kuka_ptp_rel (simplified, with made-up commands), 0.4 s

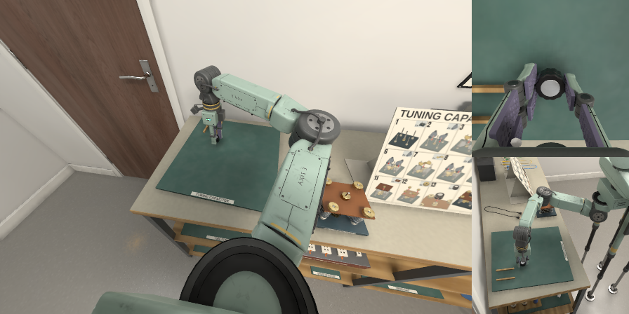R joints 27 99 -84 90 -81 96 -20, 745 179 41, 0 0 -100, -100 9 0, 33. Torso joints 586. Base. Camera 235 12 494, 67 10 -74, 15 -99 0

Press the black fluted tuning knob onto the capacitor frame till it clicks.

PTP_REL {A1 8.90, A2 3.38, A3 5.70, A4 6.71, A5 5.01, A6 3.89, A7 -0.84}
GRIP(19.6)
